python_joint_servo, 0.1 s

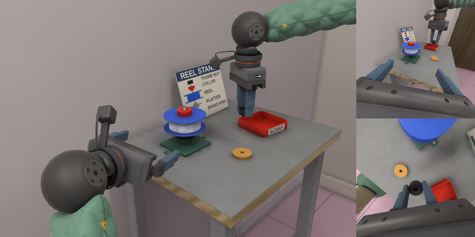R joints -53 131 57 105 -68 81 -6, 753 -286 109, 1 0 -100, 80 -59 0, 34. L joints 43 19 -17 107 -94 73 -40, 806 41 128, 22 -95 -22, -97 -18 -18, 110. Torso joints 459. Camera 417 439 418, 57 -73 -39, -80 -60 -4
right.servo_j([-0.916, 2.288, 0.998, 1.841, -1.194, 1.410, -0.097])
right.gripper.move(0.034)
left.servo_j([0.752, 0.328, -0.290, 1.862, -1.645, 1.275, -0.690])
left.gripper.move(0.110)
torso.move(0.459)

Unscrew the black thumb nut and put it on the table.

right.servo_j([-0.841, 2.257, 0.907, 1.929, -1.187, 1.371, 0.096])
right.gripper.move(0.028)
left.servo_j([0.813, 0.259, -0.326, 1.697, -1.544, 1.324, -0.784])
